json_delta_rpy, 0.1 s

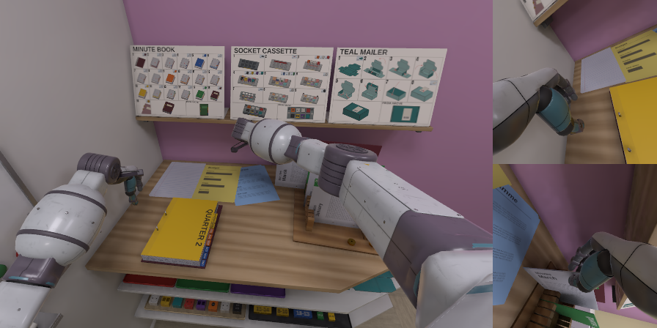R 852 -561 186, -43 -56 -71, 79 -61 0, 9, tips 21 43 153, 34 72 155, 9 72 154. L 896 65 157, 6 -2 -100, -98 20 -6, 52, tips 21 -22 153, 30 -94 154, 6 -94 154. Base. Head -26 34. Camera 126 -39 735, 75 -36 -56, -44 -90 0

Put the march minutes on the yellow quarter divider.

{"right": {"position": {"x": -4.7, "y": -6.3, "z": 0.3}, "rotation": {"roll": 2.3, "pitch": -2.8, "yaw": 0.4}, "grip": 0.13, "thumb": {"thumb_x": -0.1, "thumb_y": 2.0, "thumb_z": 1.1}}, "left": {"grip": 0.44}}
